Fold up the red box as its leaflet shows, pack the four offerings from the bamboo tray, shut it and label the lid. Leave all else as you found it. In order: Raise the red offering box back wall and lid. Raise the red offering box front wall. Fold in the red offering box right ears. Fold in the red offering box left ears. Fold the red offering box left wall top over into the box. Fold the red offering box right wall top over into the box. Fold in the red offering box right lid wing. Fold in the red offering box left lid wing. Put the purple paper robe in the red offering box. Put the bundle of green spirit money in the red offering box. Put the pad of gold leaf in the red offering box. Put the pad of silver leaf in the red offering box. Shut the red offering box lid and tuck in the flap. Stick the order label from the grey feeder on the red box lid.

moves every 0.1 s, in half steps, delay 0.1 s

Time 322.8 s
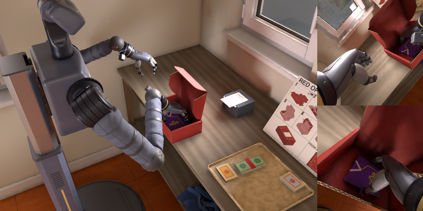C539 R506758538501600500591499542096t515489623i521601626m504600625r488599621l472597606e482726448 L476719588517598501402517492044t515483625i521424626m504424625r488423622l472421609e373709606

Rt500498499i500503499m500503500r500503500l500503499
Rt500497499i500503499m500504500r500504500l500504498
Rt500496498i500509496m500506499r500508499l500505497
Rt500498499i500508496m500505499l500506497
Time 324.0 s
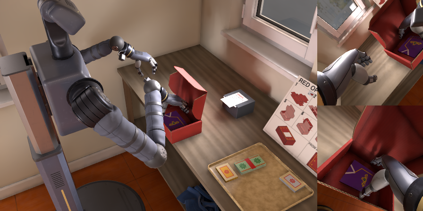C539 R506743537501600500591499542096t515485622i521604625m504608624r488609620l473604603e485725450 L476719588517598501402517492044t515483625i521424626m504424625r488423622l472421609e373709606

R470472419
R469490402
R479492399
R502496402498498501500
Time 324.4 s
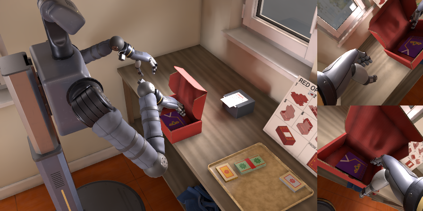C539 R500737519501600500591499542096t515485622i521604625m504608624r488609620l472604602e485724439 L476719588517598501402517492044t515483625i521424626m504424625r488423622l472421609e373709606

R527498405497496499500t500504501i500497501m500498501r500498501l500497502e503472389
R553500412498484494500t500512502i500489501m500490501r500489501l500490505e513448376
R573500419496468489500t500512502i500489501m500488501r500488501
R585498432494452485500t500509501m500488500r500488500l500497502
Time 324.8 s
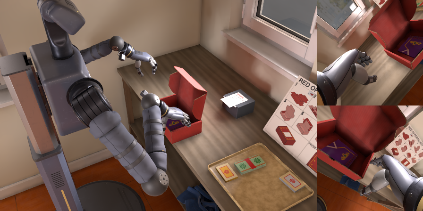C539 R508736500505600499586497550092t515493624i520596626m504602625r488602621l472598606e485718415 L476719588517598501402517492044t515483625i521424626m504424625r488423622l472421609e373709606

R590498445493444481500t500506500m500495500r500495500l500499501
R592498450494440479500t500501500i500502499m499500500r500496500l500499501
R593498452494440479500t500506501i500499500m500499500
R593498452494440479500t500502500i500502500m500499500
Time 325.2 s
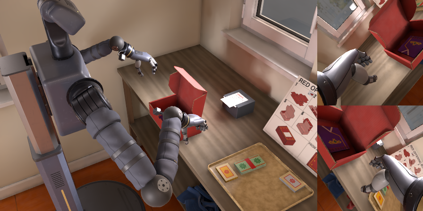C539 R528736487519598498557490581080t515500624i521593626m504595625r488594621l472595607e488698391 L476719588517598501402517492044t515483625i521424626m504424625r488423622l472421609e373709606

R593498452494440481500t500506500i500499500m500498500
R587498454494444481500t500509500i500497500m500497500e512438480
R578496458497452482500t500498500i500499500m500498500e512458493
R572498460496456484500
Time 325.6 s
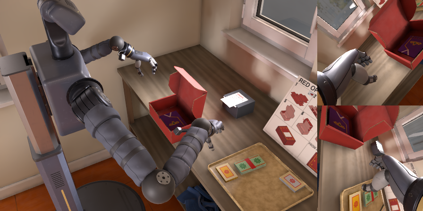C539 R547735477533594505517489598070t515507625i521591626m504593625r488593621l473593608e490682383 L476719588517598501402517492044t515483625i521424626m504424625r488423622l472421609e373709606

R571500461496454484500
R573502462495452483500
R578512464496454484500
R586530468497460486500
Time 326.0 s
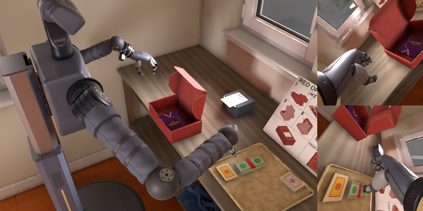C539 R564735469540590514482492598076t515502625i521592626m504592625r488593621l473593608e493681386 L476719588517598501402517492044t515483625i521424626m504424625r488423622l472421609e373709606

R587550474496472491500
R579566483498486494500
R556556490
R524530495
